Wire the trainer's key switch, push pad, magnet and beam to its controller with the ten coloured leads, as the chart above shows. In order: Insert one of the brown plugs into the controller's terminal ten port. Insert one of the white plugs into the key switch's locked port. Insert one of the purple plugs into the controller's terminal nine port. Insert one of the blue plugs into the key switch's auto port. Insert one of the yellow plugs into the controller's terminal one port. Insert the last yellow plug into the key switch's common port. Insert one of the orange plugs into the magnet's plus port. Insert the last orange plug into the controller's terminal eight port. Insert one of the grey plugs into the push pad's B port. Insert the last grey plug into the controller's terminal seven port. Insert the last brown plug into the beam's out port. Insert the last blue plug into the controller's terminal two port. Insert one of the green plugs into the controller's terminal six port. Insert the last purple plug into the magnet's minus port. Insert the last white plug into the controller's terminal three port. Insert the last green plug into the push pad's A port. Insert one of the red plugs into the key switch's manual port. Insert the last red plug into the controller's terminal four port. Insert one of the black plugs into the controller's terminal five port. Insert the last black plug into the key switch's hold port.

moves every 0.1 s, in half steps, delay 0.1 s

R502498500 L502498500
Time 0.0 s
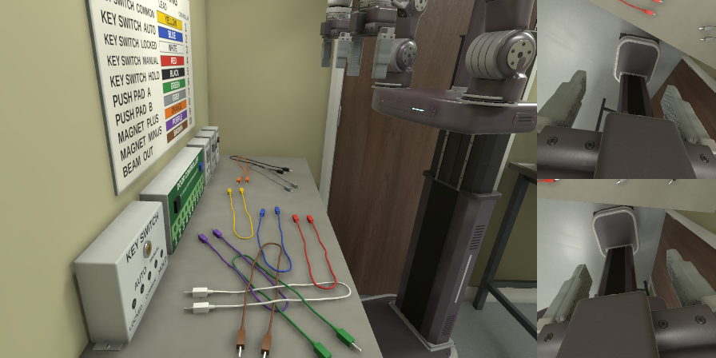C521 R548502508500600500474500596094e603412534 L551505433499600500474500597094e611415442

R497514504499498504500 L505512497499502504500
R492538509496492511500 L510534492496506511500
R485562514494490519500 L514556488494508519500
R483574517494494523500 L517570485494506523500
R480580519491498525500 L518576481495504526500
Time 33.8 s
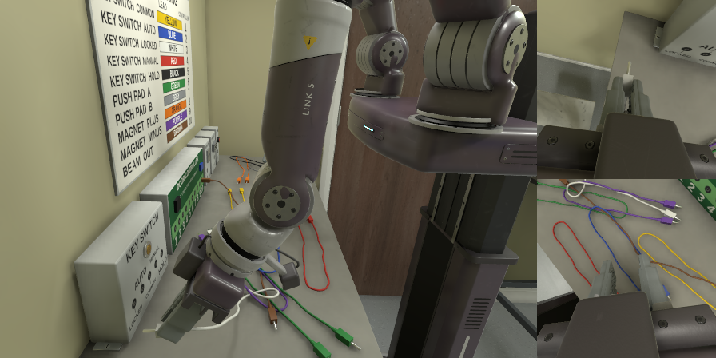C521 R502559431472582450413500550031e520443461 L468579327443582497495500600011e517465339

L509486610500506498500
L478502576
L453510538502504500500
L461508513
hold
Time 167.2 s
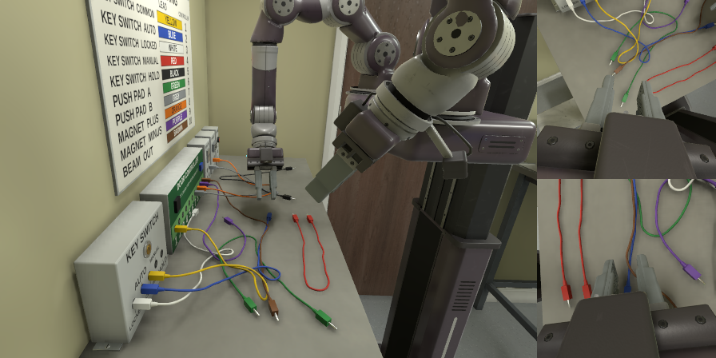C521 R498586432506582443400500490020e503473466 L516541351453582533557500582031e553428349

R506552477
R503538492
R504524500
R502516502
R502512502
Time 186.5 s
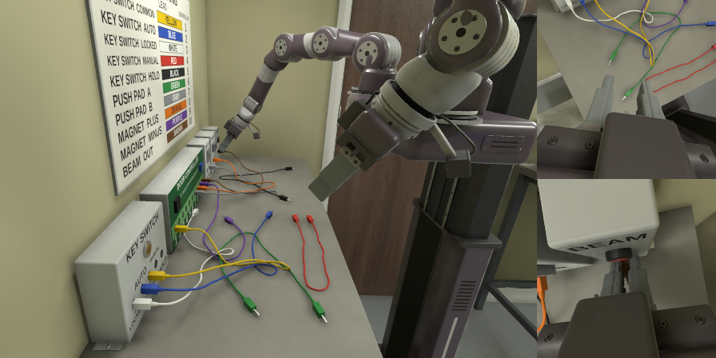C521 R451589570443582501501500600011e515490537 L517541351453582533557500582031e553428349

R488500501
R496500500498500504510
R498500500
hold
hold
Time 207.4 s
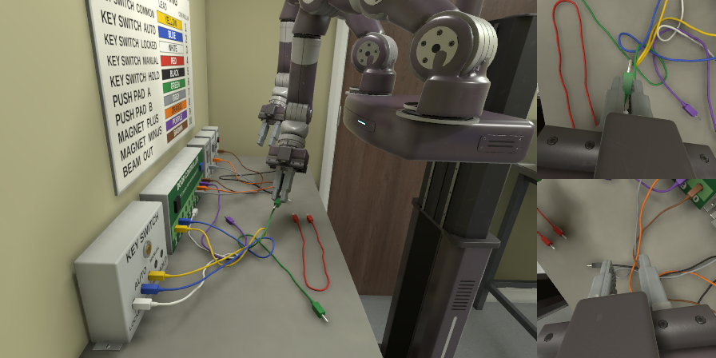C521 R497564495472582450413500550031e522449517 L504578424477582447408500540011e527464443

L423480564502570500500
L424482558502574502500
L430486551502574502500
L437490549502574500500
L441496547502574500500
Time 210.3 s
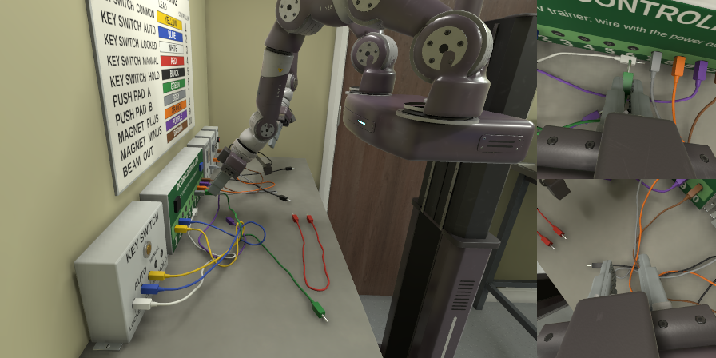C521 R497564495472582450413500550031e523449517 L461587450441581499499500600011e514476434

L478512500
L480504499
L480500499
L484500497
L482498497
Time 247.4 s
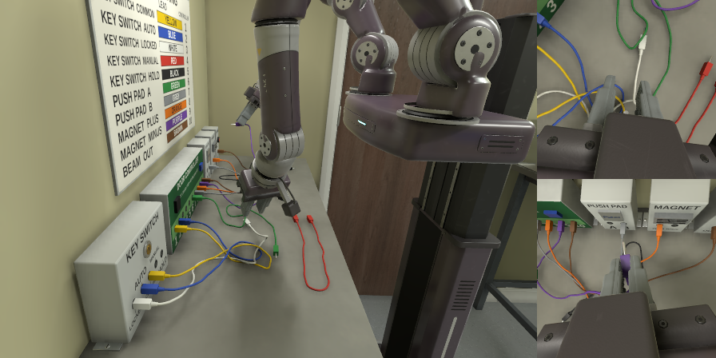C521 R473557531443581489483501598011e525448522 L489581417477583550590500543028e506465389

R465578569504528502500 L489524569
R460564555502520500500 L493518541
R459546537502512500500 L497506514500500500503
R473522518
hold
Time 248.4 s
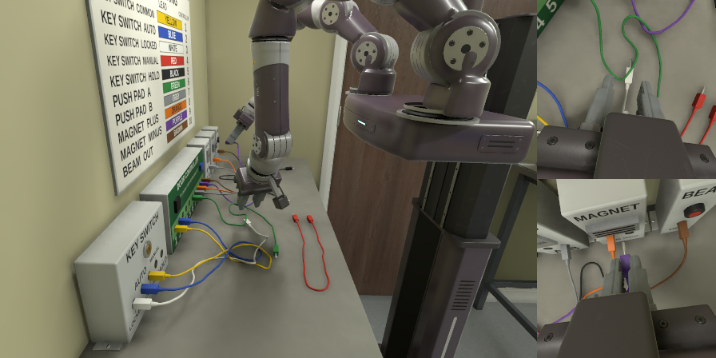C521 R463574546442581500500500600011e517464527 L486585429477583551591500541031e505469398

hold
R502496496
hold
hold
hold
R500522500
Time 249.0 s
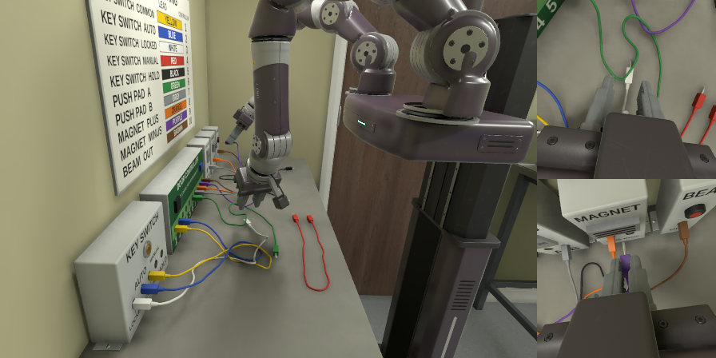C521 R463574545442581500500500600011e517464527 L487585429477583551591500541031e505469398

R498546504
R494560506500502498500
R488556507
R482544503502500498500
R478528502
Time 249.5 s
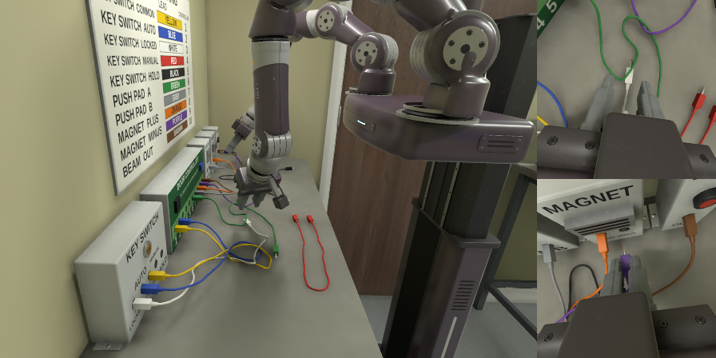C521 R460587547443582500501501600011e514477529 L486585429477583551591500541031e505469398

R478514500
R480506498
R484500497
R484496499
R488496499
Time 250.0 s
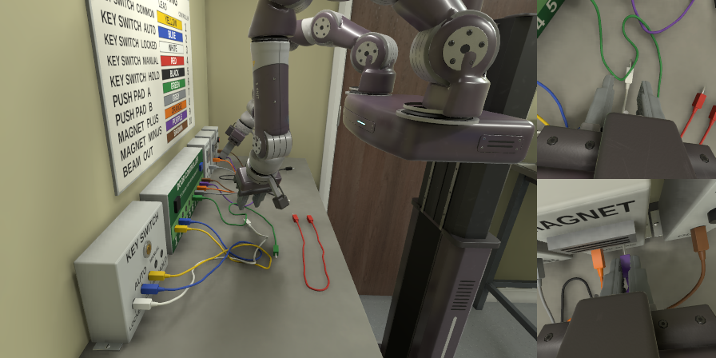C521 R455590547443582501501500600011e511480528 L487585429477583551591500541031e505469398

hold
hold
hold
R492498499
R486498499
R486498499
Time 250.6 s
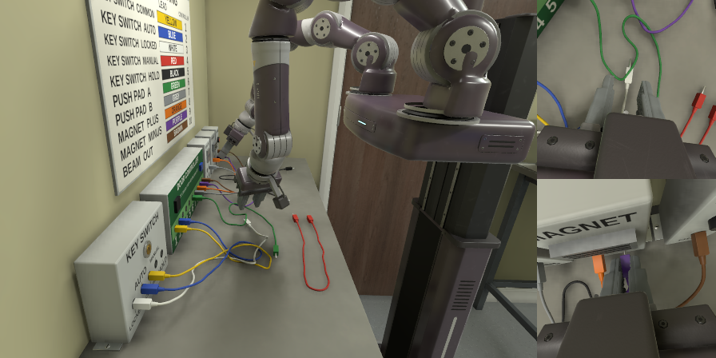C521 R454590547443582501501500600011e511481528 L487585429477583551591500541031e505469398

R488498499
R484498499
R482498499
R482498499
R480498500
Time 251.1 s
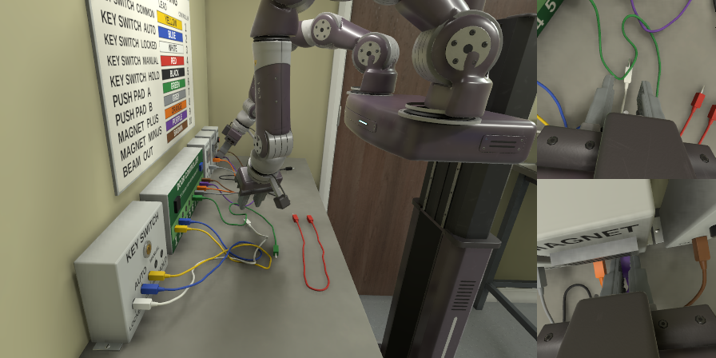C521 R452590547444583501501500600011e510481527 L487585429477583551591500541031e505469398

R478498500
R476498500
R476498500
R478498500
hold
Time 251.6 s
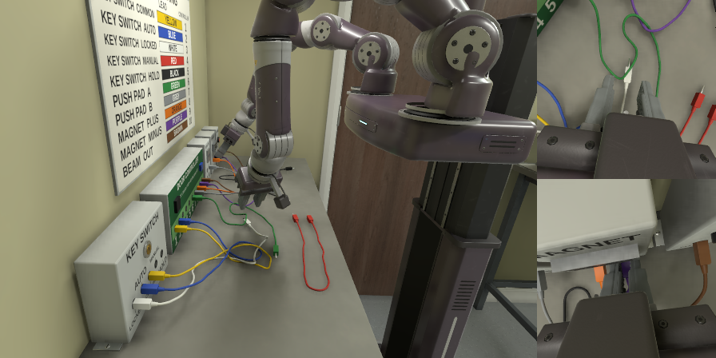C521 R451590547444583501501500600011e509482527 L487585429477583551591500541031e505469398

hold
R490496499
R498496498500500504510
R500496498
hold
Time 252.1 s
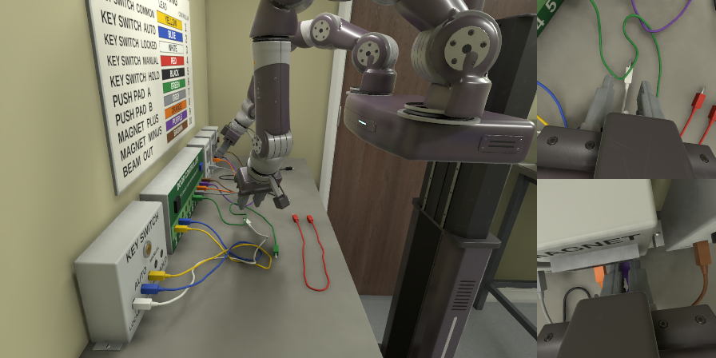C521 R451590547443582501501500600021e509481527 L486585429477583551591500541031e505469398

hold
hold
hold
hold
hold
hold
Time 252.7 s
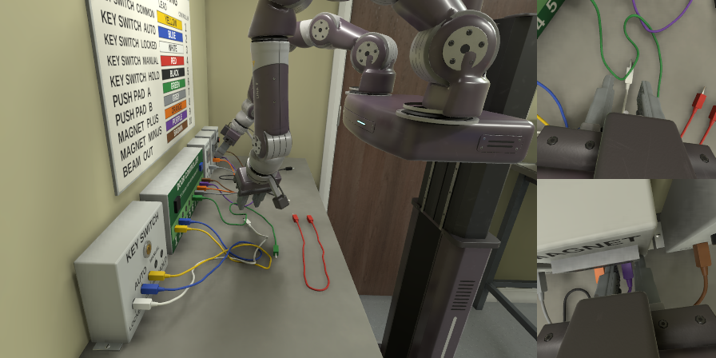C521 R451590547443582501501500600021e510482527 L486585429477583551591500541031e505469398

R504498498
hold
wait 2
R516480499 L508522499500498500493
R532460498 L516546499500496500491
R553444490500496500500 L516554499500496502500
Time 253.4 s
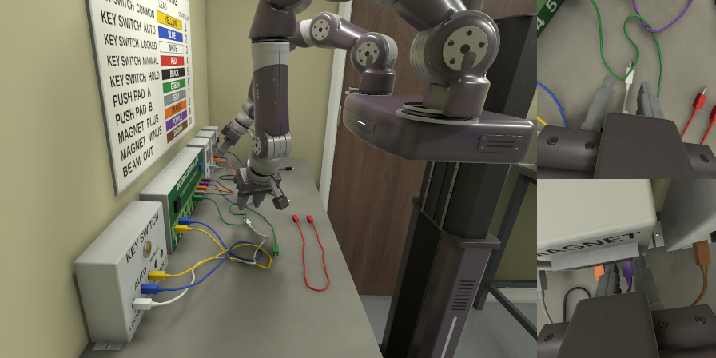C521 R452589547443582501501500600021e510480527 L487587429477583551591500542031e505470398

R570436477500490498503 L510548499500496502500
R581438452500480496500 L506538498
R581446426500468494503 L504528498500500500496
R575460402499458490500 L502520496
R566470389501452490500 L500514498500500500482
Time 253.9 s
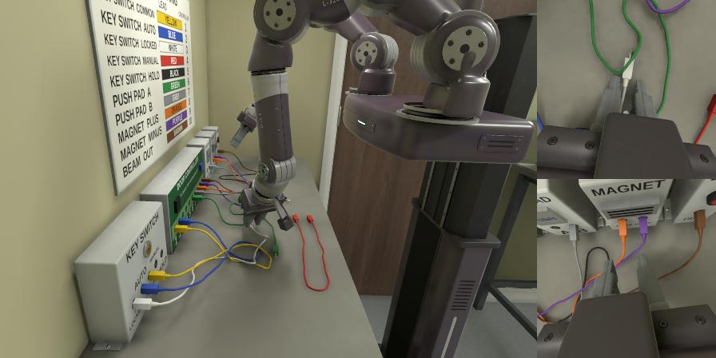C521 R469574538445583494488499599027e519462526 L489599430476583551590500543018e503482399

R563478381501448490500 L502508498
R561482381501448490500
R561482381503446490500
R563480381505446490503 L502498498
R563480383505446492500 L507498487
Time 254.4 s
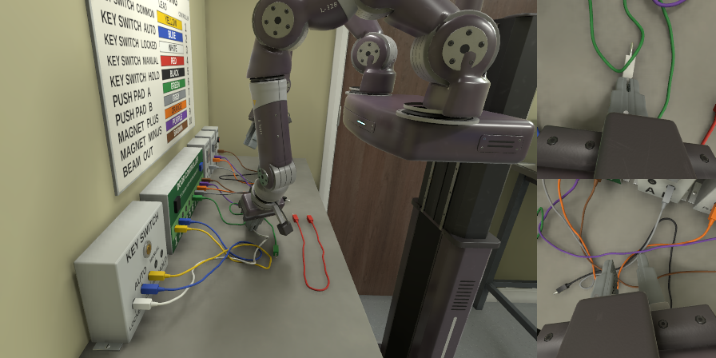C521 R485569509461589475446499584027e520450515 L489601430476583550590500543002e503484399

R564482385505448492500 L510496477
R558484393506452494500 L514496473
R551486408506458494500 L516498471
R532490445504474496500 L516500473
R514496479 L512500479500500500524
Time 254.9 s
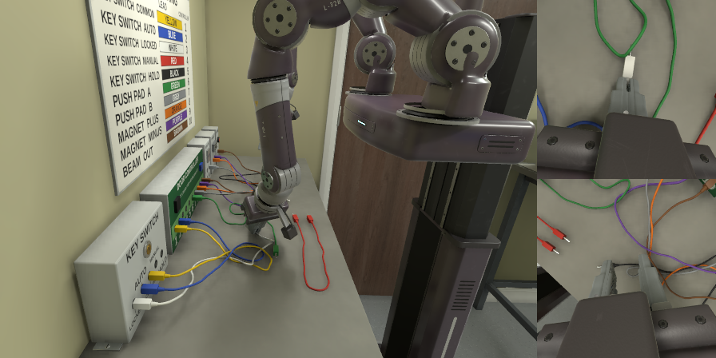C521 R500564480481593468414500552030e519443495 L492601423476583551590500543002e503484393

R504500496498496500500 L507500489
R502500500
L502498500
hold
hold
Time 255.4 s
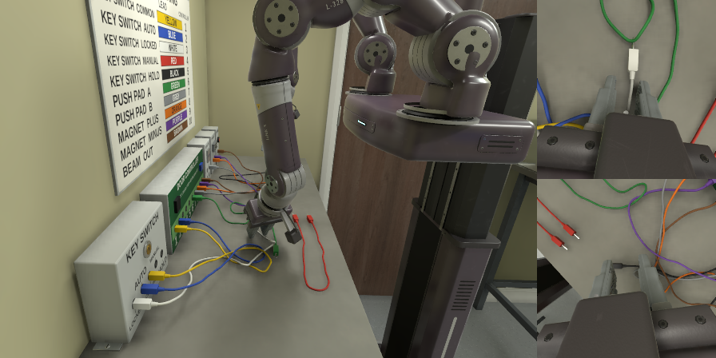C521 R501565479482593468413500549030e519443495 L493601421476583550590500543026e503485392

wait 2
R502498500
hold
L500500500
R500500500
hold
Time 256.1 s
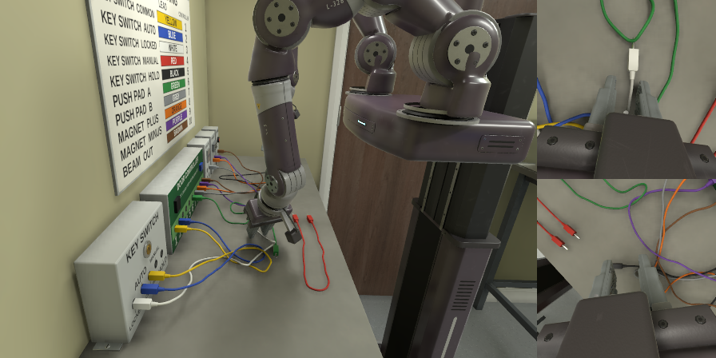C521 R501564479482593467413500549030e519443495 L492601421476583550590500543026e503485392

hold
hold
L501498510500490502497
L500498522500482502500
L496498528500486500500
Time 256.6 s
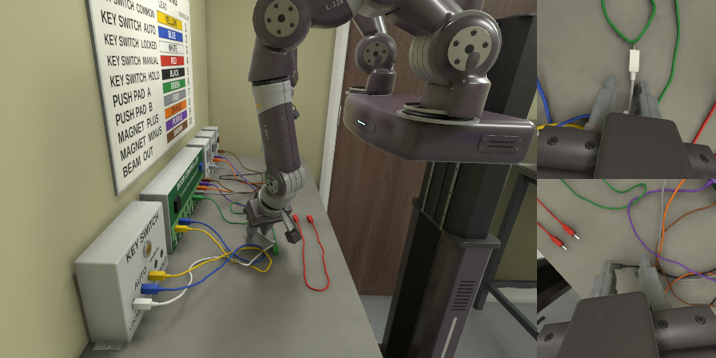C521 R500565478482593468413500549030e519443495 L492601423473583549588500547023e504485395

L490498527500494500492
R502498500 L489500519
L493500509
L498502502
L502502500
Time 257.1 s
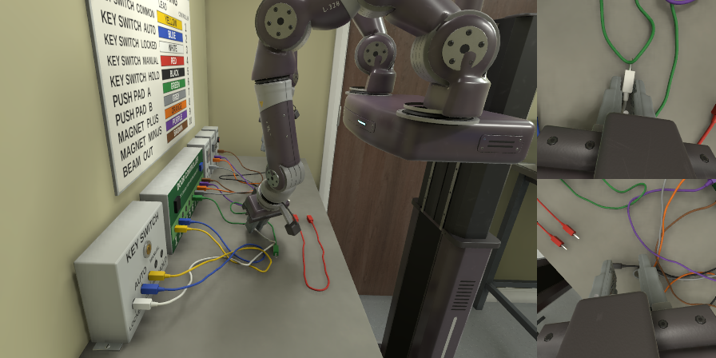C521 R500565479482593467413500549030e519443495 L490601428471583548586500551015e504485400

L504502500
L504502500
L502502500500500500485
hold
hold
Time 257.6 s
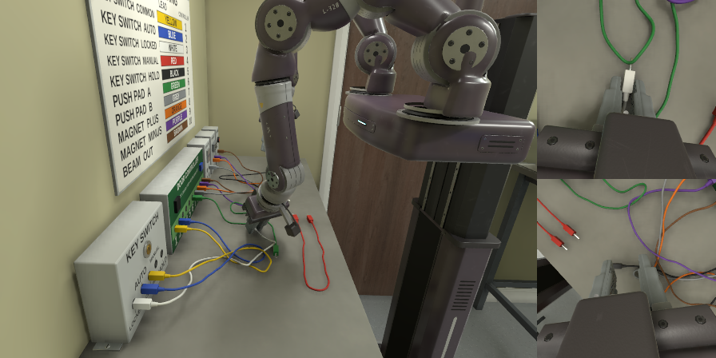C521 R500564479482593467413500549030e519443495 L490602428471583548586500551011e504485400

hold
hold
hold
L502498500
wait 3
L502498498500500500510
L502498498500500500506
hold
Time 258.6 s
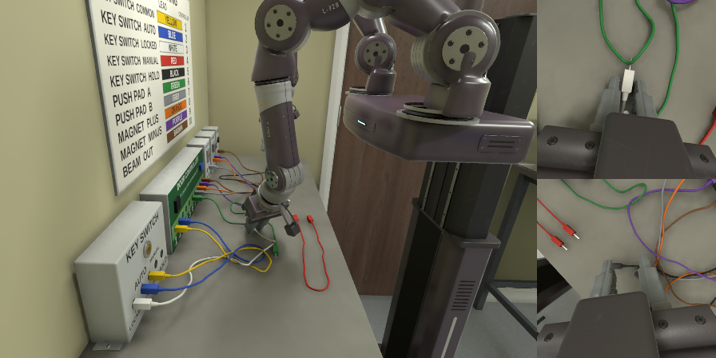C521 R500564479482593467413500549030e519443495 L490602428471583548586500551021e504485400

L500500504
L497500508
L497500508
hold
hold
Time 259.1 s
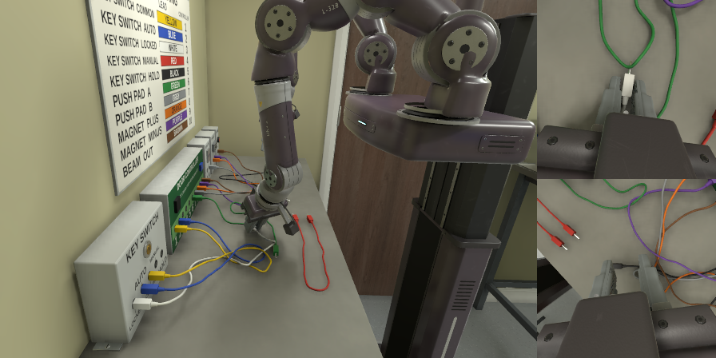C521 R500564479482593467413500549030e519443495 L489602429471583548586500552017e504485401

L500500502500500500483
hold
hold
hold
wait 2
L518490475
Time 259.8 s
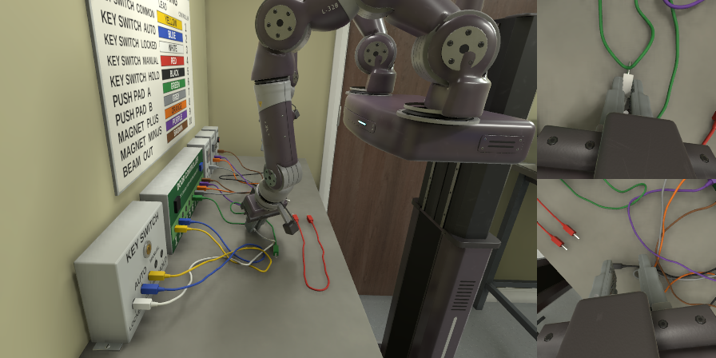C521 R500564479482593467413500549030e519443495 L489602430471583548586500552011e504485402

L530472452
L529442454
L514416471500494500500
L493408488500476500500
L474414500500456500500
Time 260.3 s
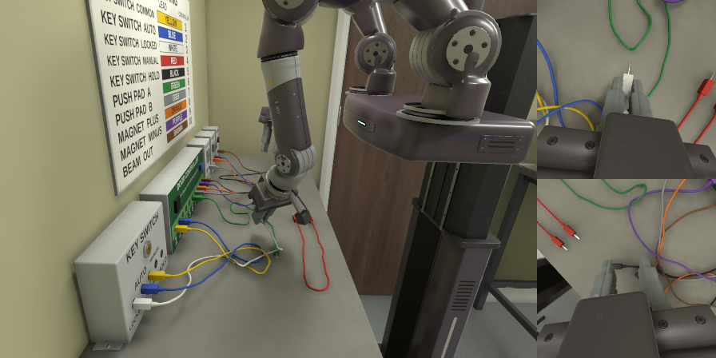C521 R500564478482593467413500549030e519443495 L494589421469583547584500555011e506475394

L458434505500440502500
L450452508500428502500
L448470506498424502500
L446480506498424502500
L438492505498428502500
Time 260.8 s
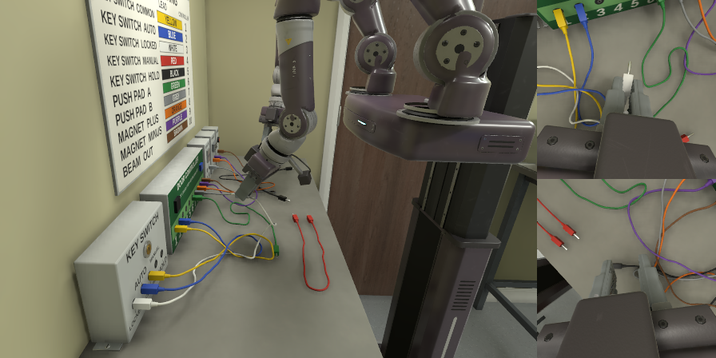C521 R500565479482593467413500549030e519443495 L482575422448583522539500592011e515459406

L430500503498436502500
L428506503498456502500
L432508503500476502500
L458504501
hold
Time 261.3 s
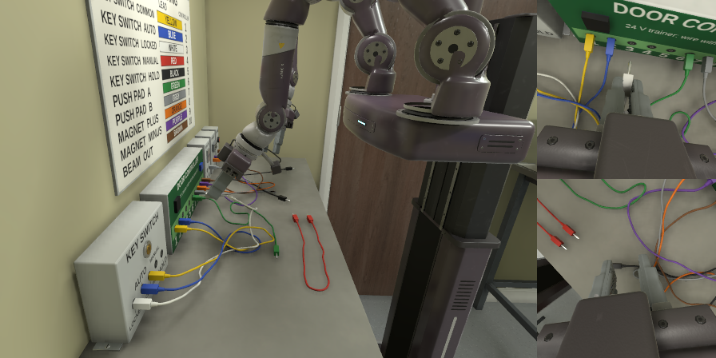C521 R500565479482593467413500549030e519443495 L465577424443582500500500600011e514462416

hold
hold
hold
L496522500
L492544501
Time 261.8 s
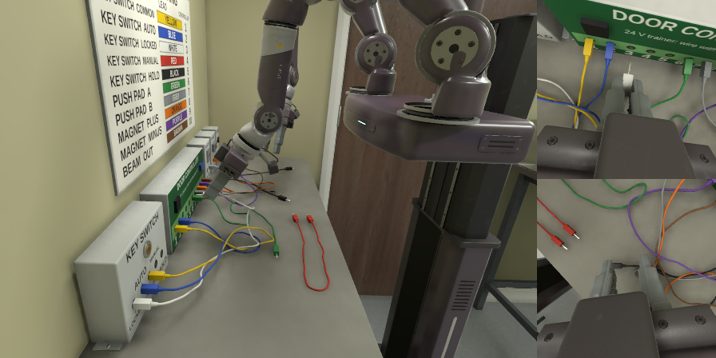C521 R500564479482593467413500549030e519443495 L464577424443582500500500600011e513462416

L486552501
L482550501500502502500
L478538500
L476524498
L478510498
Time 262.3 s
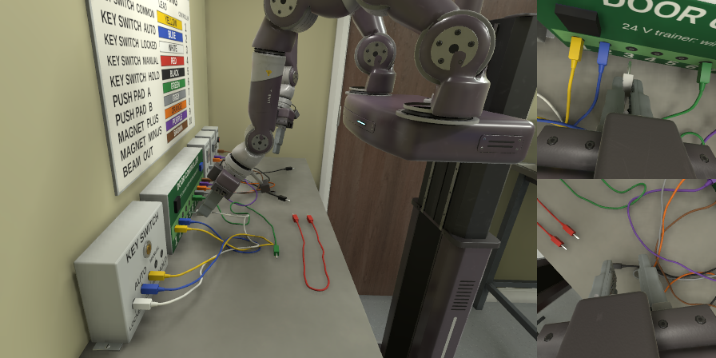C521 R500564479482593467413500549030e519443495 L458590424443582500500500600011e508476417

L482504499
L482500499
L482498499
hold
hold
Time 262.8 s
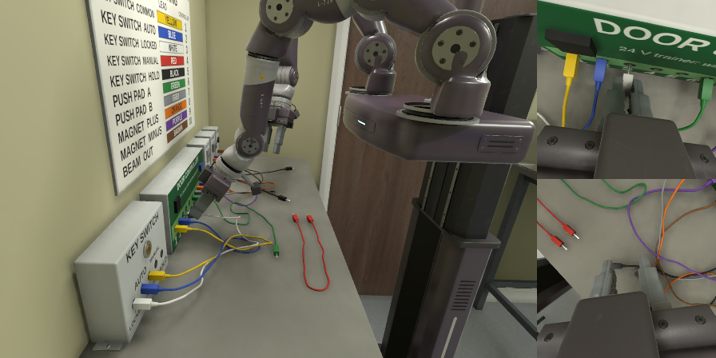C521 R500564479482593467413500549030e519443495 L454590424443582500500500600011e506477416

hold
L496498498
L492498499
L486498499
L484498499
L486498499
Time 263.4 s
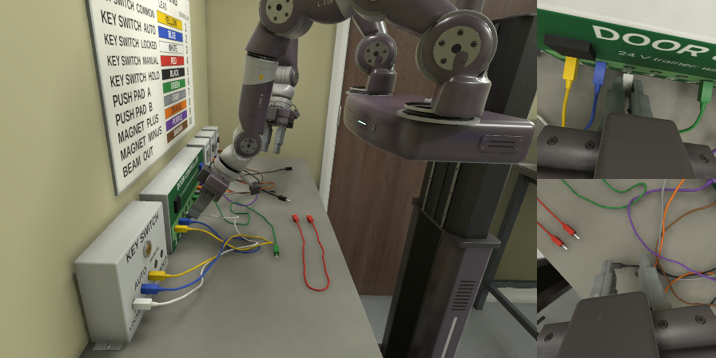C521 R500564479482593467413500549030e519443495 L452590424443582500500500600011e506478415

L484498499
L480498499
L478498500
L476498500
L474498498
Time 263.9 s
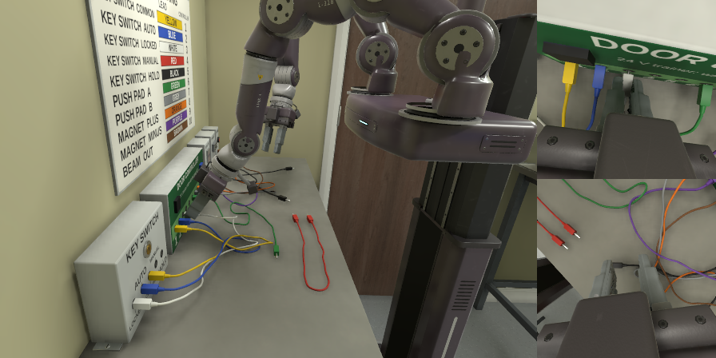C521 R501564479481593467413500549030e519443495 L452590424444583500501500600011e505478415

hold
L472500498
hold
hold
L480498499
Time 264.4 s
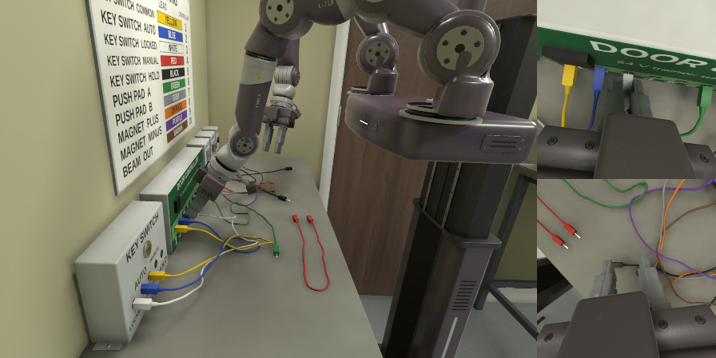C521 R501564479481593467413500549030e519443495 L451590424443582500501500600011e505479415

hold
hold
L488496499
L496496498500498504510
L498496498
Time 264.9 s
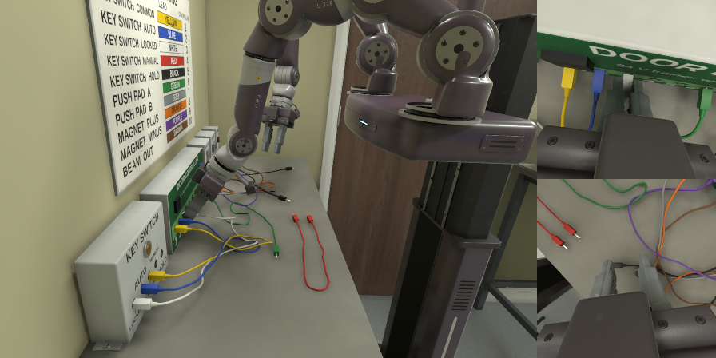C521 R501564479481593467413500549030e519443495 L451590424444583500501500600011e505478415

L504500498500500502500
L506498500
hold
hold
hold
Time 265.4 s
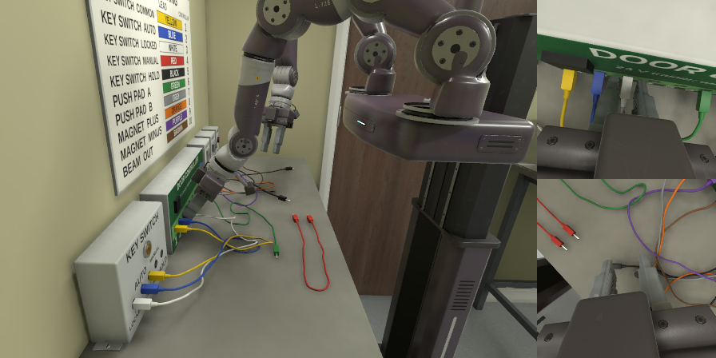C521 R500564479482593467413500549030e519443495 L450590425442582500500500600021e505478415

hold
L514482499
R503498492 L532460498
R507502463496494502500 L554442494500504500500
R509508429494484504500 L567434487500508498503
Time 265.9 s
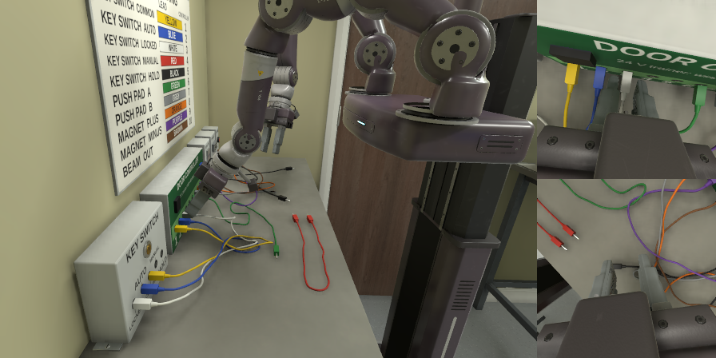C521 R500565478482593467413500549030e519443493 L454585424442582500500500600021e509471415

R510512397492476505500 L576424474500520496500
R511514377488472505500 L577422458499532492503
R512516367486472505500 L576426442499544488500
R512516367486470505500 L575432432499552486500
R514516367486470503500 L581436430497556486500
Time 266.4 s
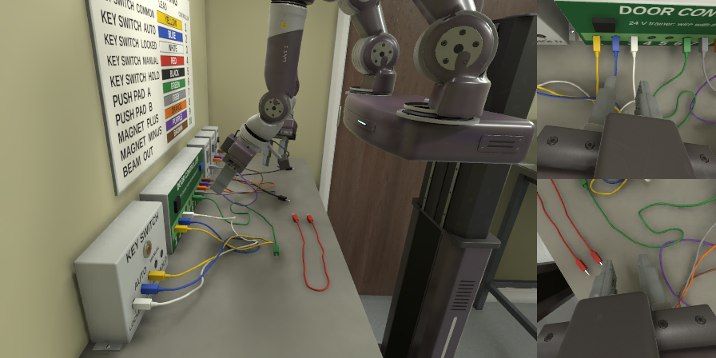C521 R502569448487589455404500528030e515450472 L474566415449585514527500596027e519448399

R514518371486470503500 L587442433495554488503
R515530375486470503500 L594444437495552488500
R514542387486474501500 L598446441495550490500
R510558419490482501500 L600448442493548490500
R507562453492490501500 L600450444493546490500e561446451
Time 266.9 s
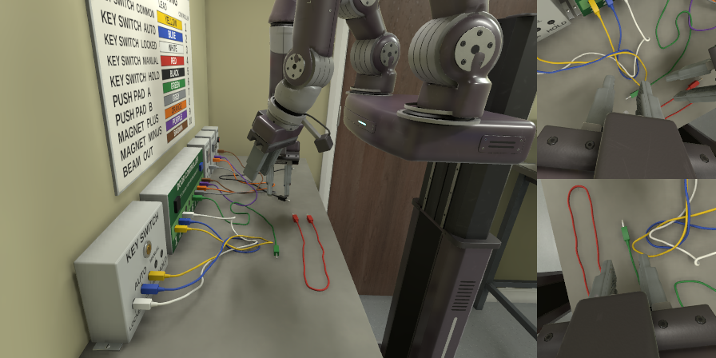C521 R505576418498584445400500505030e514460453 L494552398465589529565500576030e529433383

R505542484 L596456449493542492500e569456463
R502514498 L585464458494536494500e564468477
L554478476496522494500
L521492490
hold
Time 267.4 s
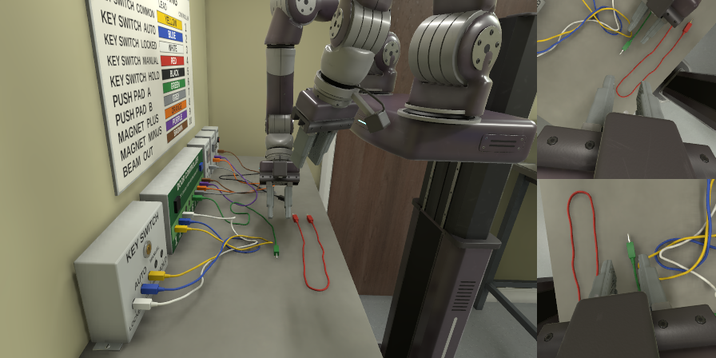C521 R505585412500582443400500500030e511470448 L516542386480592533586501551030e545423374

hold
hold
hold
L506496504
R502498504
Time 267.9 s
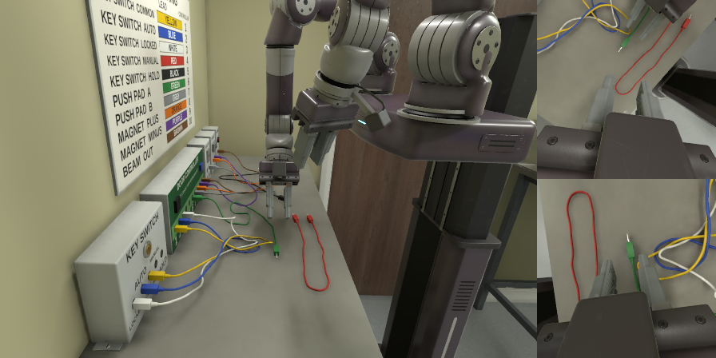C521 R505585412500582443400500500030e512470448 L516542385481593533586500550030e544422374

L502498504
hold
hold
hold
R501520482500498500493
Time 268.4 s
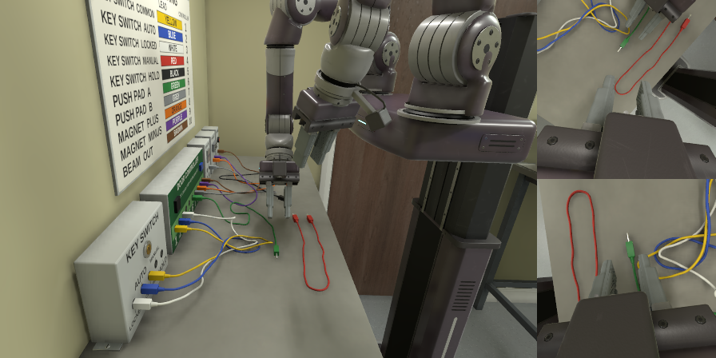C521 R505585412500582443400500500030e511470449 L516542386481593533586500550030e544422374

R499544464500498500491
R499554464500498502500
R500550478
R501536490
R502524498
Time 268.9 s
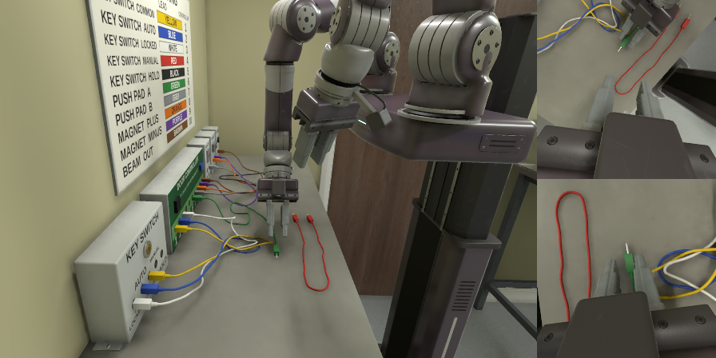C521 R504596405501582443400500499021e511482442 L516542385481593533586500550030e544422374

R500514502
R502512504500500500494
R500508502
R498506502
R500504502
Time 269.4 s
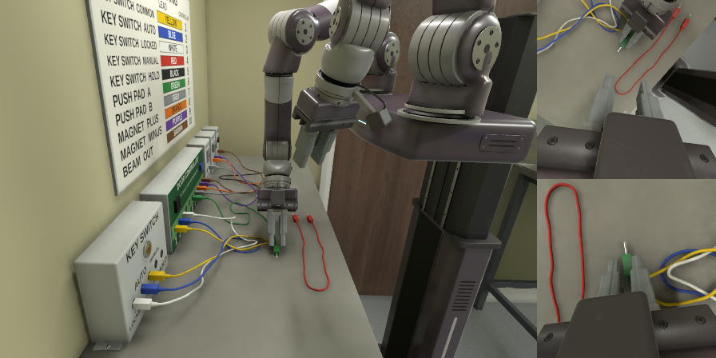C521 R504600405501582443400500499015e511485442 L516542386481593533586500550030e544422374

R502504502
R502502502
R502502502
hold
R502500502500500500485
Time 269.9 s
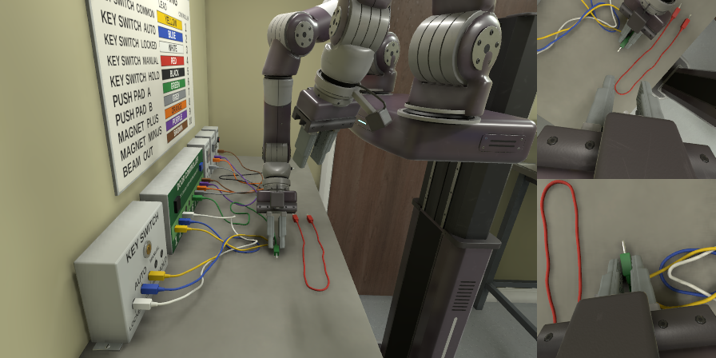C521 R504601405501582443400500499015e511486442 L516542386481593533586500550030e544422374

hold
hold
hold
hold
hold
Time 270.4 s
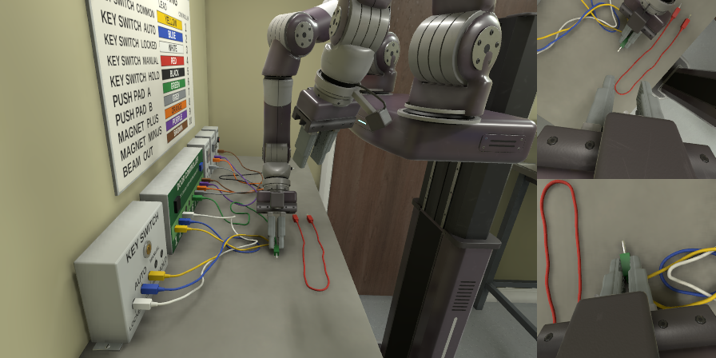C521 R504601405501582443400500499011e511486442 L516542386481593533586500550030e544422374

R499468510500506500500
R492436525500512500500
R484422551500522500500
R476424578500536500500
R469438599500544500500
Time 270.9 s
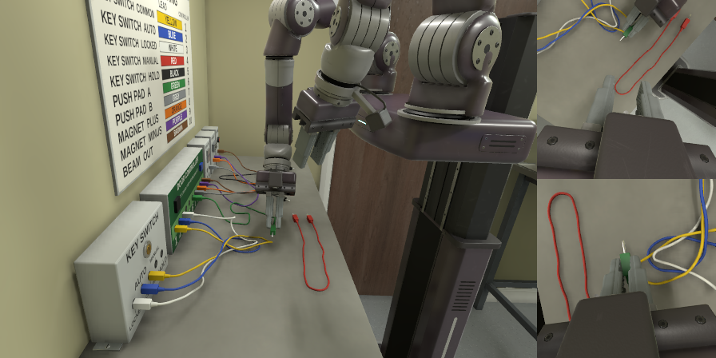C521 R501589412493582443401500511011e511476447 L516542386481593533586499550030e544422374

R466452609500550500500
R464462615500552500500
R463468617500554500500
R463472617502554500500
R465476619502554502500
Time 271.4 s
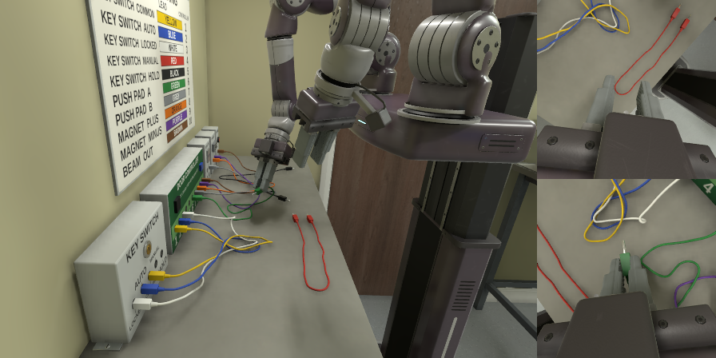C521 R492578442469581451416501554011e510463468 L516542386481593533586499550030e544422374

R465480621502554502500
R465484621502556500500
R463486623502556500500
R463488625502556502500
R463490625502556502500
